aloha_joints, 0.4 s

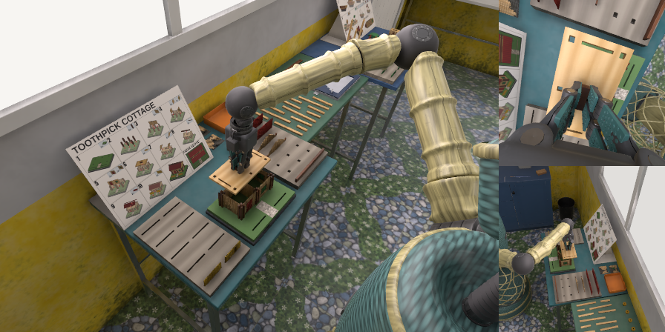R joints 125 41 59 112 -68 -75 -34, 674 -144 161, 1 0 -100, -99 -10 -1, 13. Torso joints 510. Camera 193 370 890, 45 -52 -72, -74 -68 3
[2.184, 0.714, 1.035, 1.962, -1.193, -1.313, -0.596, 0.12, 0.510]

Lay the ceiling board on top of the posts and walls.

[2.185, 0.728, 1.020, 2.043, -1.211, -1.283, -0.536, 0.00, 0.511]
